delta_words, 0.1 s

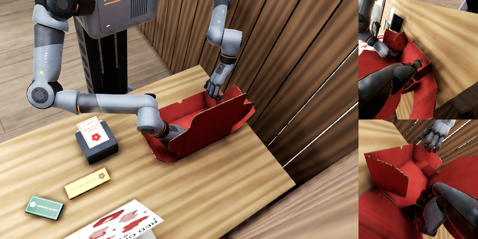R 127 1015 510, 12 96 -24, 89 0 45, 0, tips 16 34 107, 24 48 107, 6 46 62, -14 43 56. L 328 945 746, 53 83 -17, 72 -33 61, 0, tips 67 -95 79, 27 -81 104, 6 -85 111, -16 -79 106. Base. Camera 1055, 12 84 52, 99 -14 0

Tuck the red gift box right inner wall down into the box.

R down 14 near 2 tipaway 1 tipleft 1t503518492i499487491m500499502r500500500 L right 12 down 14 near 21 tipaway 6 tipleft 4t500500500i500500500m500500500r501500500 B500500500
